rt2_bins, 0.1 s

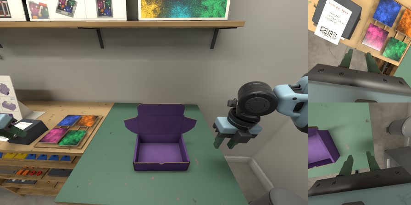R 461 -245 136, 4 0 -100, 1 -100 0, 40. L 487 604 119, 29 4 -96, 18 -98 1, 40. Base. Head 2 34. Camera 211 3 485, 83 3 -56, 4 -100 0

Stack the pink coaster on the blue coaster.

0 128 128 128 128 128 128 162 128 128 128 128 128 128 163 125 133 123 128 128
